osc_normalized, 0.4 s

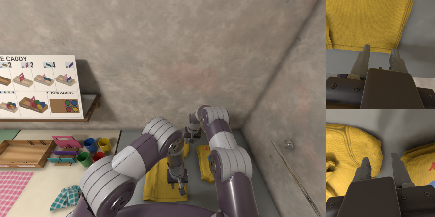R 553 -177 854, -1 0 -100, -7 -100 0, 41. L 284 -77 861, -11 -10 -99, 0 -99 10, 40. Base. Camera 26 -1 1666, 72 0 -70, 0 -100 0

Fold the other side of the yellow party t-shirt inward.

[0.015, -0.004, -0.076, 0.001, -0.009, -0.008, 0.12, -0.135, -0.156, -0.144, -0.010, 0.021, 0.006, 0.16, 0.000, 0.000, 0.000]
